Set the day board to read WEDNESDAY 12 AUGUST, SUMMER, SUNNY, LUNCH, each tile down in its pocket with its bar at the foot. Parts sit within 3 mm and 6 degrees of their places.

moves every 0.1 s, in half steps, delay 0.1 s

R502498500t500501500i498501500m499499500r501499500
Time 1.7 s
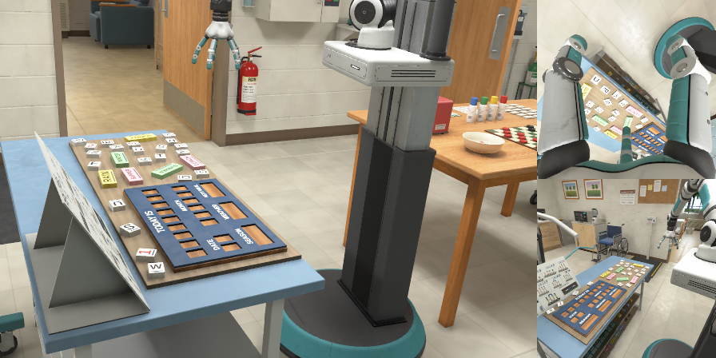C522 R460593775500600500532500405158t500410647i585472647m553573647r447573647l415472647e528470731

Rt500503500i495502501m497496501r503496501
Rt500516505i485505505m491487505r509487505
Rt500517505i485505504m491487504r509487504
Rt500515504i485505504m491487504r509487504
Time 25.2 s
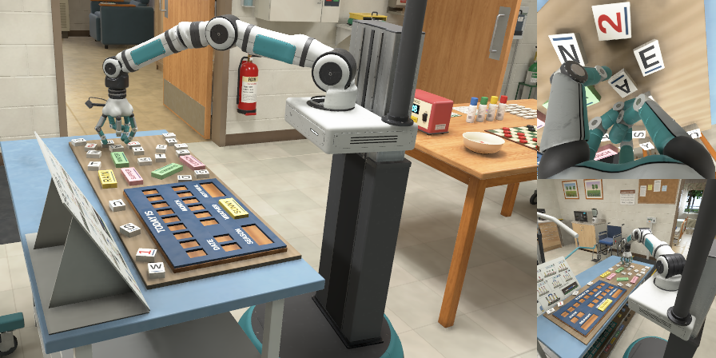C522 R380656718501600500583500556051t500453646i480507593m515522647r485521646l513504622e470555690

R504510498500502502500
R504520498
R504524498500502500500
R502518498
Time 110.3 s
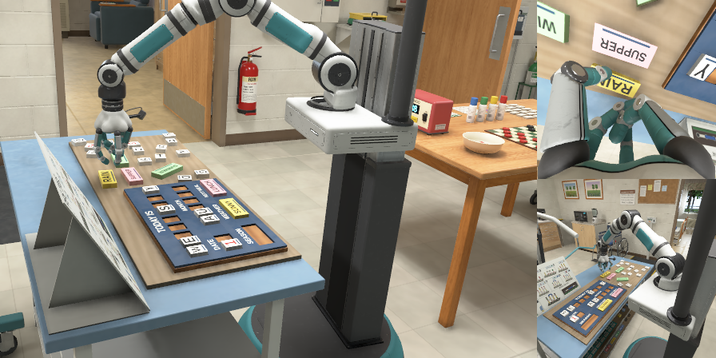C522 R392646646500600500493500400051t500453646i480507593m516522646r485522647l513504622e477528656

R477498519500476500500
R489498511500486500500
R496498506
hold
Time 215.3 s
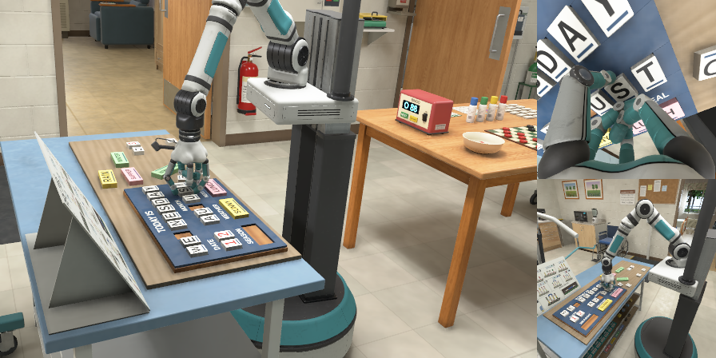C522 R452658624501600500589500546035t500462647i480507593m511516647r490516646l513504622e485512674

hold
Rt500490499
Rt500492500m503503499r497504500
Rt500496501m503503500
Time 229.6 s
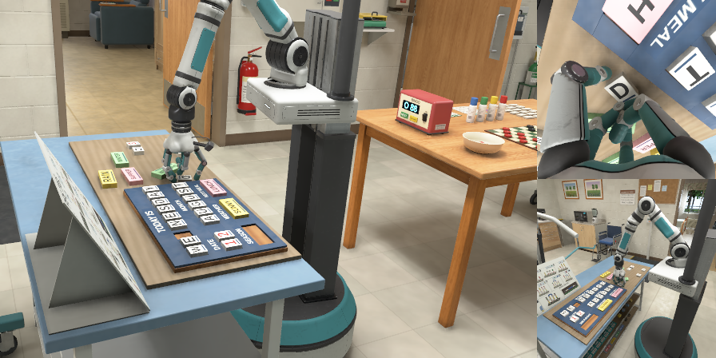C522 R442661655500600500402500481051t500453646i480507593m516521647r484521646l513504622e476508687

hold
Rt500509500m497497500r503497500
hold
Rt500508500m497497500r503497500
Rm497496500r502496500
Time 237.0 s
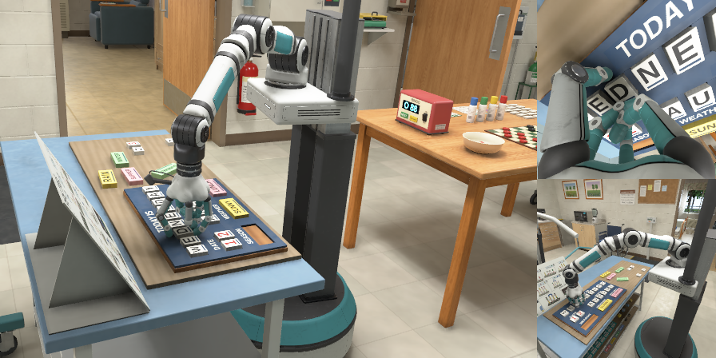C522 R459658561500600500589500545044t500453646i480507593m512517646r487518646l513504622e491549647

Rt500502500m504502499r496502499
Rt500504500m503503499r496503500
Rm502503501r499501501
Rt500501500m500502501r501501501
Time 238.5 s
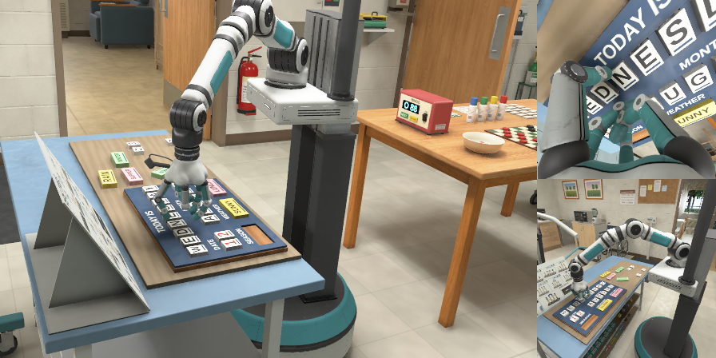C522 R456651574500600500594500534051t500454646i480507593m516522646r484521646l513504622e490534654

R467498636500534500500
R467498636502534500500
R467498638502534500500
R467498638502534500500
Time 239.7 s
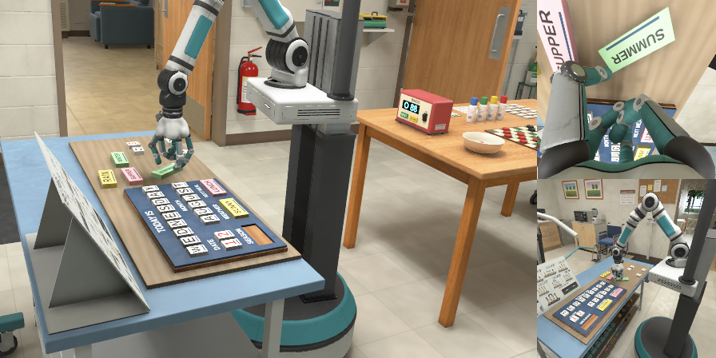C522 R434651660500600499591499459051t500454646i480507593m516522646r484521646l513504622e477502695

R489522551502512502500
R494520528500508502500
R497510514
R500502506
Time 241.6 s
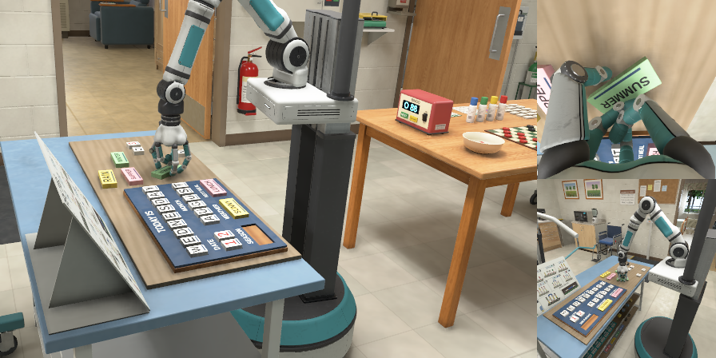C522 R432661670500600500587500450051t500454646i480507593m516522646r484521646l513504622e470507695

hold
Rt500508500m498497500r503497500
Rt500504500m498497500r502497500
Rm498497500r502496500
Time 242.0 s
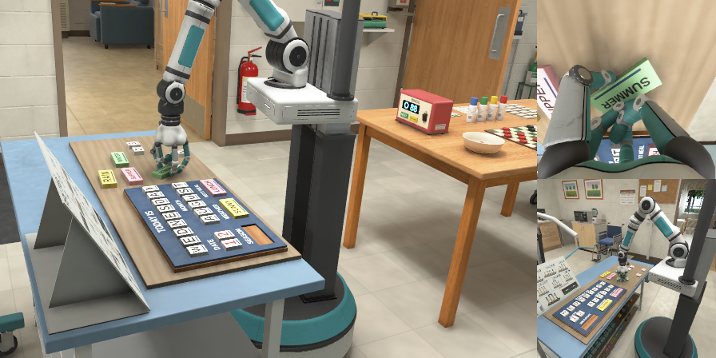C522 R432661670500600500587500450039t500462647i480507593m513518647r487518647l513504622e470507695

Rt500503499m498497500
Rt500505498m498497500r502496500
Rt500507497m498497500r502496500
Rt500509497m498496500r502495499
Rt500510497r503493498
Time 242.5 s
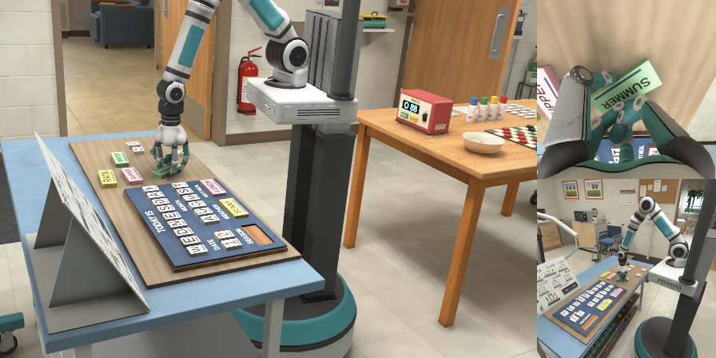C522 R432661670500600500587500450037t500463646i480507593m512518648r488517648l513504622e470507695

Rt500511497m498494498r503491496
hold
R502498502
R502488502
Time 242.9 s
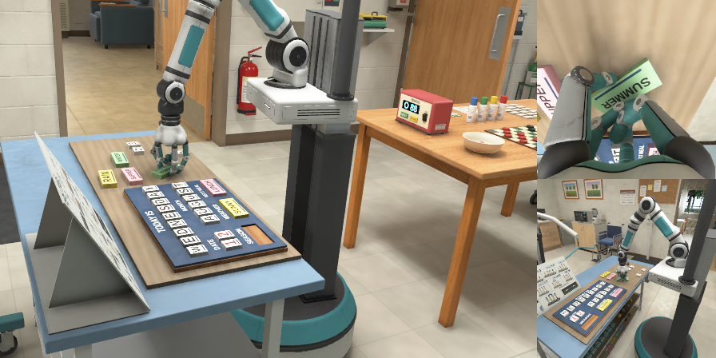C522 R432661670500600500587500450036t500464646i480507593m512517648r489517648l513504622e470507695

R506474496500504500500
R517452477500516500500
R533440452500528502500
R554452423500546502500
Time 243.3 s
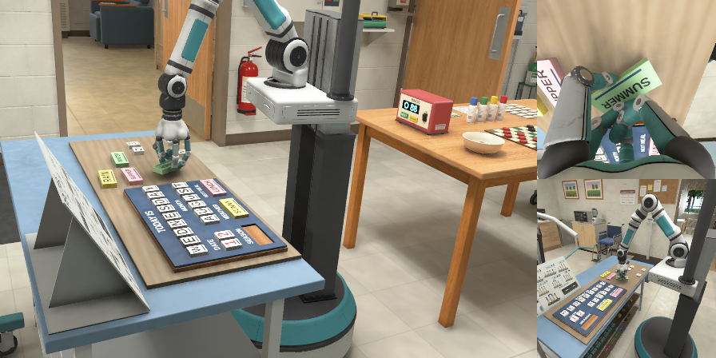C522 R435653665499600500581501441036t500464646i480507593m512517648r489517648l513504622e477502695

R569472402498560502500
R572488392498566502500
R574496392498566500500
R576500392496568500500
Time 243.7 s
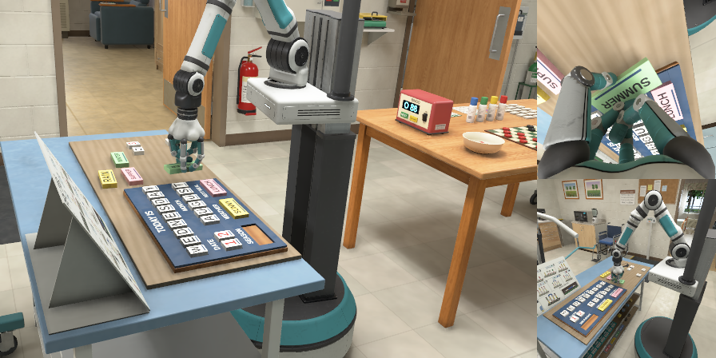C522 R450649642498600501546502411036t500464646i480507593m512517648r489517648l513504622e487502686

R576500390496568502500
R576498388496570502500
R576498386496570500500
R576498386496570500500
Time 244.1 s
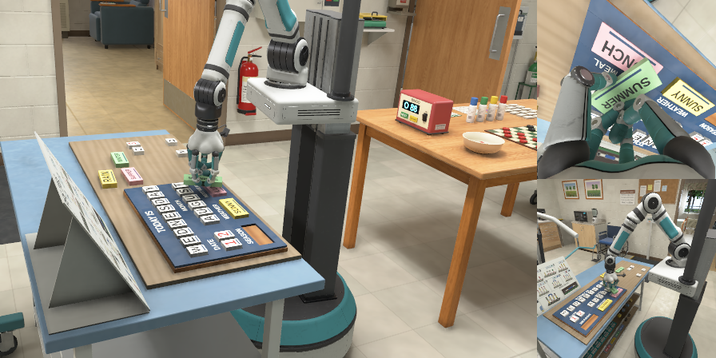C522 R464649621496600500504500400036t500464646i480507593m512517648r489517648l513504622e494505678

R578498388494568502500
R578498388494568502500
R576498388494570502500
R574498390494568500500
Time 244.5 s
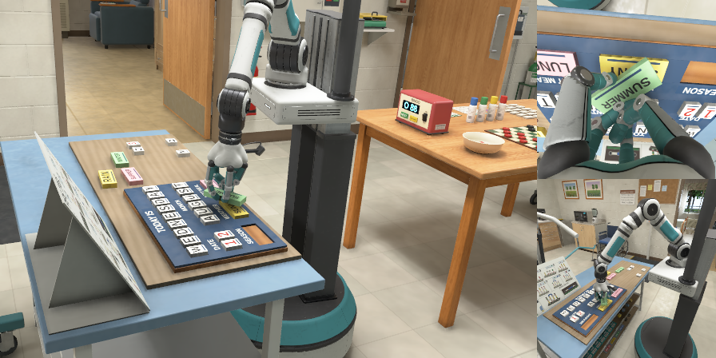C522 R481649596494600500455498411036t500464646i480507593m512517648r489517648l513504622e502511666

R572498396494566500500
R565498408494558500500
R556500421494550502500
R541504442496538500500
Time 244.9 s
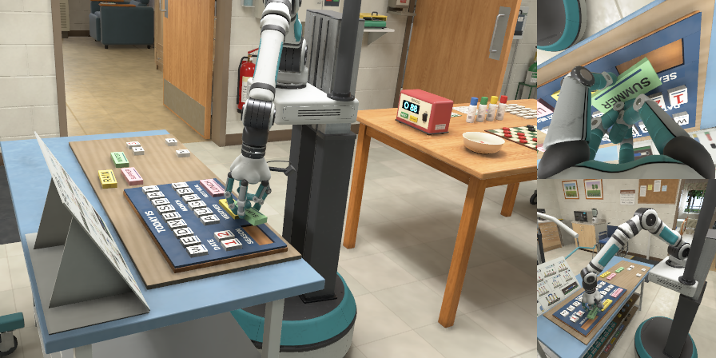C522 R495649575493600500420494440036t500464646i480507593m512517648r489517648l513504622e510522656

R528512460496526500500
R515512477496514500500
R508508492498506500500
R502502498
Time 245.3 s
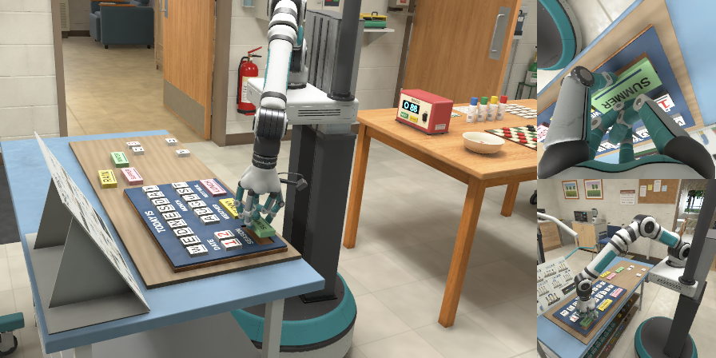C522 R501652567492600499411493454036t500464646i480507593m512517648r489517648l513504622e513529650

hold
hold
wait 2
R500508504498500502500
R500518506496500504500
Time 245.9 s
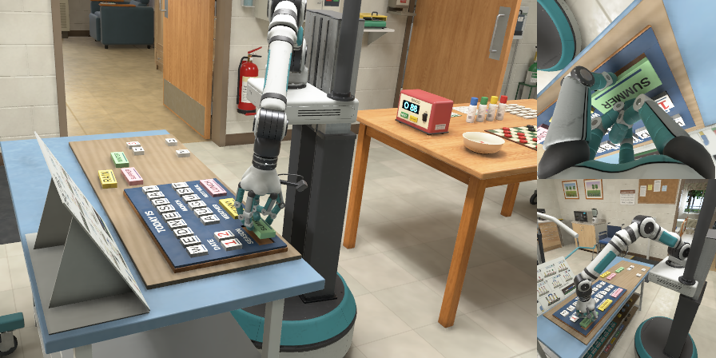C522 R501653566492600499411493454036t500464646i480507593m512517648r489517648l513504622e513530650

R502520504
R502512502
R504504500
R504500500
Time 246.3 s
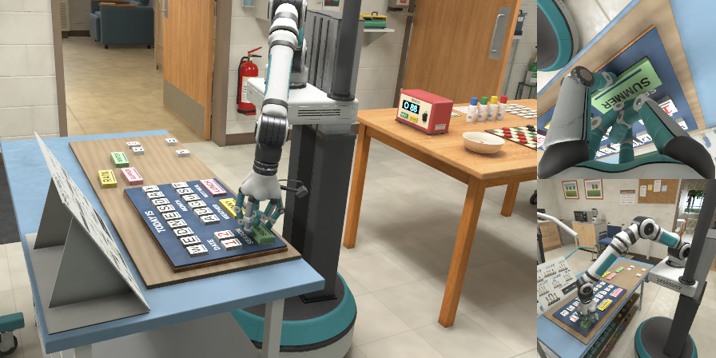C522 R501656567491600498411491455036t500464646i480507593m512517648r489517648l513504622e514532649

R504500502500500494500
R500502502499500490500
R498502502499500490500t500499500m499496498r501497498
R498502502500500492500t500498500m499495497
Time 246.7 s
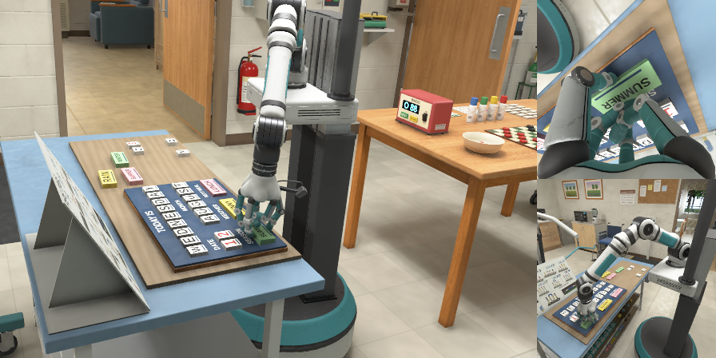C522 R501657566495600498411495455036t500464646i480507593m512518648r488517648l513504622e512532649

R498500502m500494497r500495497
R500500504502500498500t500501499m499493496r501494497
Rt500505499m498492496r501493496
Rt500508498r502493497
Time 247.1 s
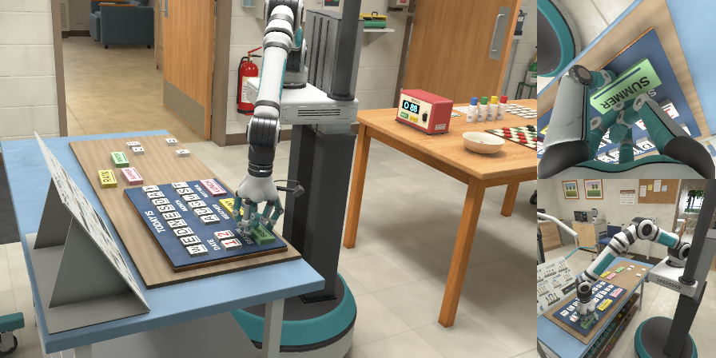C522 R500658566498600498411498455036t500461647i480507593m512515646r489515647l513504622e511533649

hold
hold
Rt500490500m502503500r498503500
hold
Rt500491499m503503499r497503499
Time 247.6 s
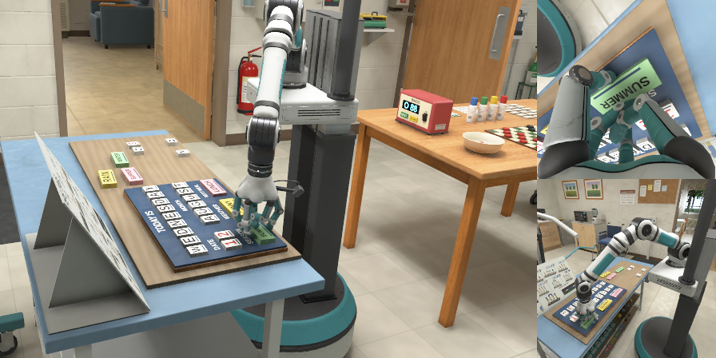C522 R500658566498600498411498455040t500457647i480507593m512516646r488516646l513504622e511533649

Rt500490499m503503499r497503499
Rt500494500m503503499r497503500
Rt500500501m502502500
Rt500505501m501501501r500501501
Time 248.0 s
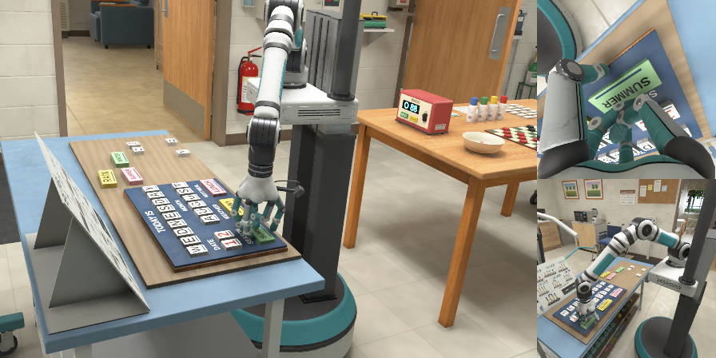C522 R501658567498600499411498455052t500447646i480507593m515520645r485520646l513504622e511533649

hold
Rt500503500
Rt500503499
Rt500506498
Rt500508498
R500494500t500512500i510496522m506510501r493510500l485495512
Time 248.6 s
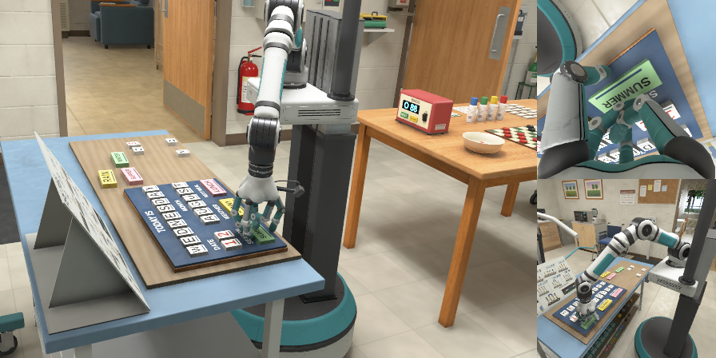C522 R501658567498600499411498455051t500452646i480507593m516521646r485521647l513504622e511533649

R498480500t500510500i549484551m508513500r491513500l448483524
R498460502498500500500t500506500i554482548m509514500r490514500
R501438512t500495500i547484529m508511500r491511500l458486512
R503420524t500488500i536488509m508510500r492510500l475492503
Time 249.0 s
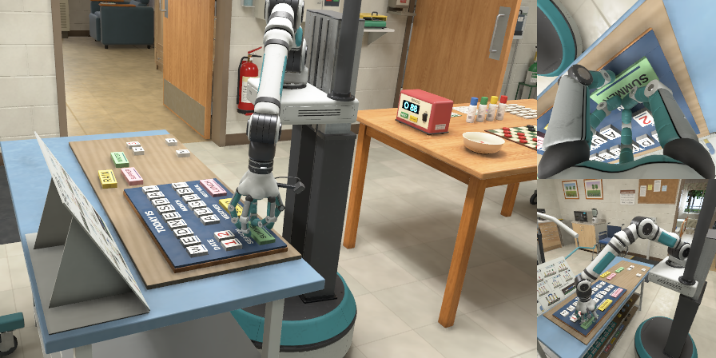C522 R501654567498600498411498455063t500460647i513496637m523532646r477532647l476492644e511531650

R507410548t500487500i525492503m507510500r493510500l482494501
R510408574t500487500i519494501m507510500r493510500l486496500
R513412593t500488500i514495500m507510500r493510500l488496500
R514422605t500489500i512496500m507509500r493509500l488496500
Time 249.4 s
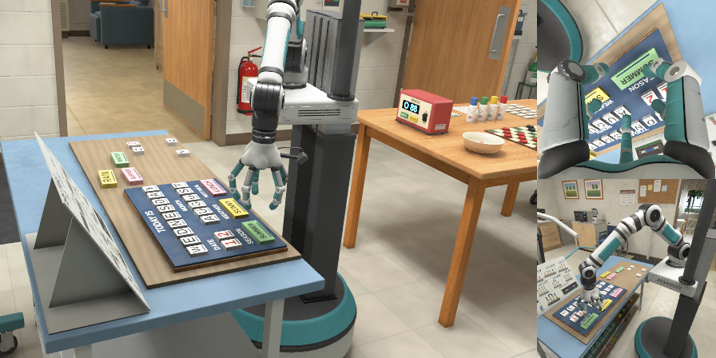C522 R502637576498600498411497455092t500446647i550484647m532544647r468544647l449483647e513515661

R514436607t500489500i512496500m507509500r493509500l489496500
R514450603t500489500i511497500m507509500r493509500l489496500
R513466585t500489500i511497500m507509500r493510500l489497500
R509480564t500488500i511497500m507510500r493510500l489497500
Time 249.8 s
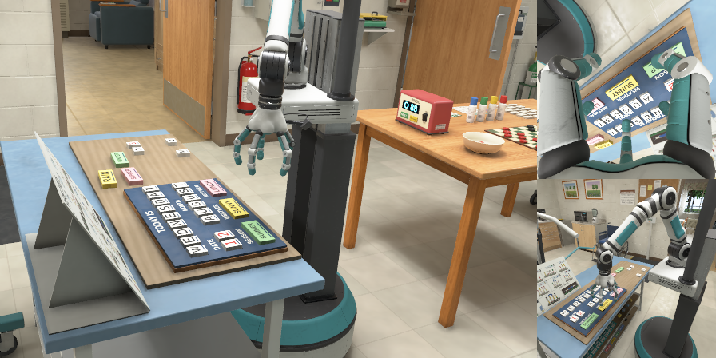C522 R505622600498600497411497455124t500429647i566478647m541556647r459556647l434478647e515496684

R504492536t500489500i511496500m507509500r494509500l489497500
Rt500491500i511496500m507509500r494509500l489496500
R500498504t500493500i510496499m506509499r494509499l490496499
R500498502t500494500i507498500
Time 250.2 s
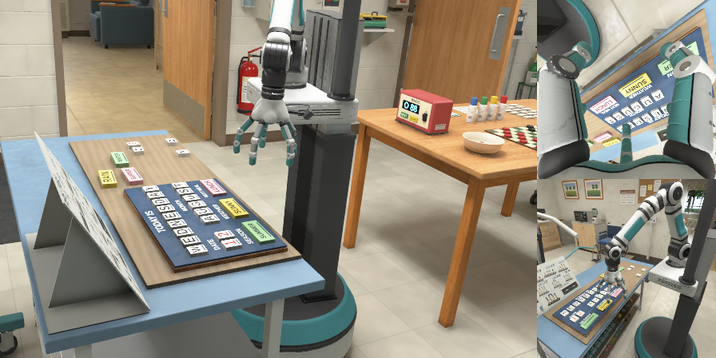C522 R506620606498600498411497455154t500416647i581474647m550569647r450569647l419474647e516494687

Ri503499500m502503500
Rt500498499
Rl499500500
hold
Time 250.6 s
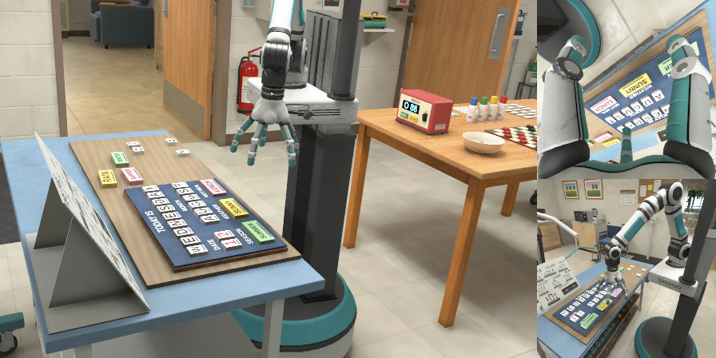C522 R506620606498600498411497455158t500411647i586472646m553573646r447573646l415472646e516494687

hold
hold
hold
hold
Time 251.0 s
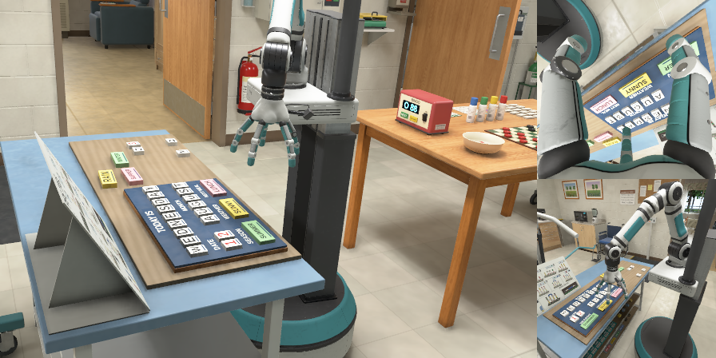C522 R506620606498600498411497455158t500411646i586472647m553573647r447573646l414472646e516494687

hold
hold
hold
hold
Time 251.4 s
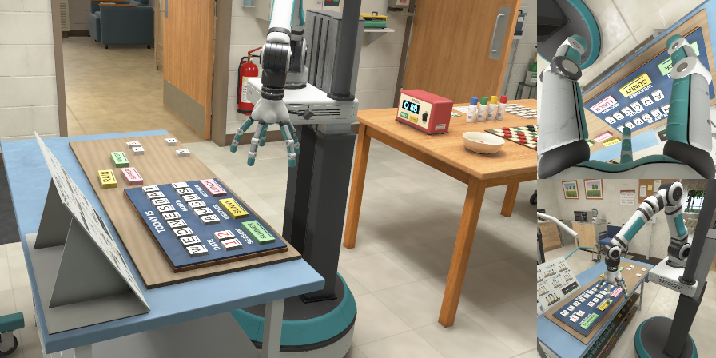C522 R506620606498600498411497455158t500411646i586472647m553573647r447573646l414472646e516494687

done
